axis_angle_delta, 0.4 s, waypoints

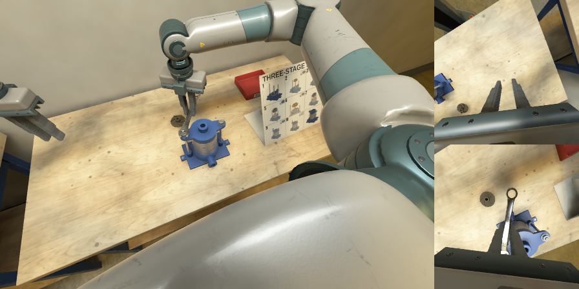R 545 -146 183, 0 -1 -100, -64 -77 1, 17. L 603 269 237, 0 0 -100, 42 91 0, 30. Base. Head -28 60. Camera 116 -31 687, 44 -24 -86, -47 -88 0

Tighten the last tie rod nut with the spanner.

right position: 1.8 -0.6 1.0; rotation: 0.06 -0.05 1.00 3.3; gripper: 0.0
left position: 0.0 0.0 0.0
base: 0.0 0.0 0.0
head: 0.1 0.0
